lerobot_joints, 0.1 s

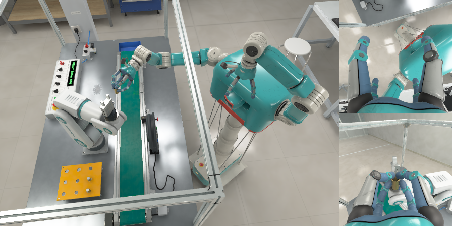R joints 69 50 -13 83 -128 66 -32, 674 -316 755, 93 26 -26, 1 -73 -68, 16, tips 0 -10 121, 10 0 120, 0 19 123, -19 0 123. L joints 151 44 -88 69 -30 115 -21, 274 77 851, 0 0 -100, 0 -100 0, 126, tips 0 73 123, 73 0 123, 0 -73 123, -73 0 123. Torso joints 665. Camera 885 398 1596, -32 -44 -84, -80 60 -1
{"right_j1.pos": 69.1, "right_j2.pos": 50.3, "right_j3.pos": -12.8, "right_j4.pos": 83.5, "right_j5.pos": -127.6, "right_j6.pos": 66.1, "right_j7.pos": -32.2, "right_grip.pos": 13, "right_thumb_x.pos": 0.0, "right_thumb_y.pos": -10.5, "right_thumb_z.pos": 120.8, "right_index_x.pos": 10.2, "right_index_y.pos": 0.0, "right_index_z.pos": 120.1, "right_middle_x.pos": 0.0, "right_middle_y.pos": 19.1, "right_middle_z.pos": 123.3, "right_ring_x.pos": -19.1, "right_ring_y.pos": 0.0, "right_ring_z.pos": 123.4, "left_j1.pos": 151.2, "left_j2.pos": 43.8, "left_j3.pos": -88.1, "left_j4.pos": 69.2, "left_j5.pos": -30.3, "left_j6.pos": 115.5, "left_j7.pos": -21.2, "left_grip.pos": 100, "left_thumb_x.pos": 0.0, "left_thumb_y.pos": 72.7, "left_thumb_z.pos": 123.1, "left_index_x.pos": 72.8, "left_index_y.pos": 0.0, "left_index_z.pos": 123.1, "left_middle_x.pos": 0.0, "left_middle_y.pos": -72.8, "left_middle_z.pos": 123.1, "left_ring_x.pos": -72.8, "left_ring_y.pos": 0.0, "left_ring_z.pos": 123.1, "t1.pos": 665.3}

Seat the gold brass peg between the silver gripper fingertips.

{"right_j1.pos": 74.1, "right_j2.pos": 49.1, "right_j3.pos": -14.0, "right_j4.pos": 77.8, "right_j5.pos": -127.2, "right_j6.pos": 66.5, "right_j7.pos": -34.3, "right_grip.pos": 1, "right_thumb_x.pos": -1.0, "right_thumb_y.pos": -9.4, "right_thumb_z.pos": 120.5, "right_index_x.pos": 9.6, "right_index_y.pos": 0.0, "right_index_z.pos": 120.0, "right_middle_x.pos": -3.0, "right_middle_y.pos": 7.1, "right_middle_z.pos": 118.2, "right_ring_x.pos": -7.1, "right_ring_y.pos": 2.0, "right_ring_z.pos": 118.4, "left_j1.pos": 151.3, "left_j2.pos": 43.8, "left_j3.pos": -88.1, "left_j4.pos": 69.2, "left_j5.pos": -30.3, "left_j6.pos": 115.6, "left_j7.pos": -21.2, "left_grip.pos": 100, "left_thumb_x.pos": 0.0, "left_thumb_y.pos": 72.7, "left_thumb_z.pos": 123.1, "left_index_x.pos": 72.8, "left_index_y.pos": 0.0, "left_index_z.pos": 123.1, "left_middle_x.pos": 0.0, "left_middle_y.pos": -72.8, "left_middle_z.pos": 123.1, "left_ring_x.pos": -72.8, "left_ring_y.pos": 0.0, "left_ring_z.pos": 123.1, "t1.pos": 665.1}
